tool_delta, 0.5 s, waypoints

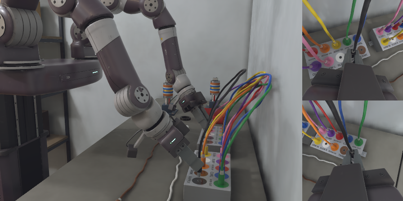R 108 280 617, 67 73 15, 23 -1 -97, 12. L 203 280 948, 48 75 -46, -70 0 -71, 12. Base. Camera 1257, 0 20 98, 100 0 0

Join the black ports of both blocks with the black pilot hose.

R494501510500498500488 L493500509500500500488 B500500500
